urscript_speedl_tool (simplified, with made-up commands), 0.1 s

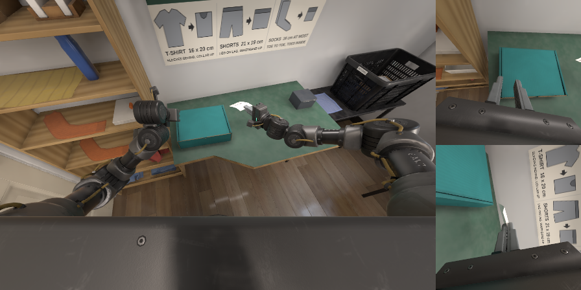R 145 522 558, -49 24 84, -12 -97 21, 0. L -206 482 459, 0 77 64, 100 1 -2, 24. Base. Head 0 57. Camera 711, 0 84 54, 100 0 0

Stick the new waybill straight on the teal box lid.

right: speedl(in_tool([0.168, 0.006, 0.062, -0.01, -0.27, 0.06]), a=5)
right: rq_move(251)
left: speedl(in_tool([0.000, 0.000, 0.000, 0.00, 0.00, 0.00]), a=5)
left: rq_move(198)
set_base([0.000, 0.000, 0.00])
set_head([0.00, 0.00])
